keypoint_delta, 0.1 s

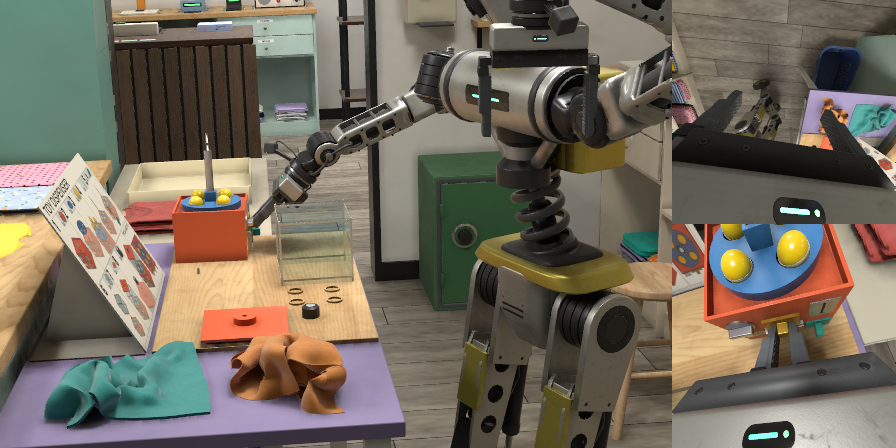R -190 621 2256, -71 71 -3, -3 1 100, 15. L 234 253 1307, 0 100 0, -100 0 7, 110. Base. Camera 697, -1 27 96, 100 4 0

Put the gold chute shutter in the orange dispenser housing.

R500505500500501515500501485 B500500500
